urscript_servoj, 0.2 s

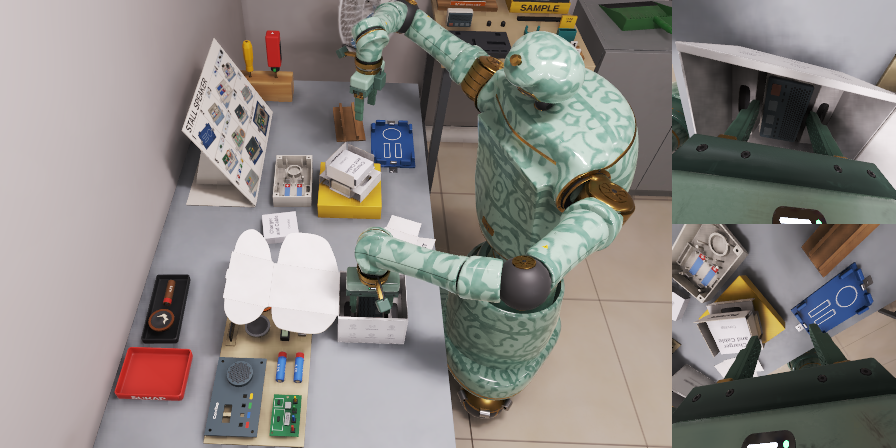R joints 127 72 -90 123 -119 132 -129, 400 -321 214, 1 0 -100, -71 -70 -1, 68. L joints 115 31 -114 89 -104 88 -83, 563 173 52, -1 0 -100, 94 -35 -1, 66. Torso joints 231. Base. Camera 866 814 1126, -21 -63 -75, -95 32 1
servoj([2.2161, 1.2514, -1.5672, 2.1546, -2.0789, 2.2997, -2.2456]) # right
rq_move(97) # right
servoj([2.0122, 0.5420, -1.9844, 1.5456, -1.8088, 1.5296, -1.4428]) # left
rq_move(103) # left
set_torso([0.231])
set_base([0.000, 0.000, 0.0000])

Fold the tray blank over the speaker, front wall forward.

rq_move(82) # left
set_base([0.000, 0.000, -0.0002])
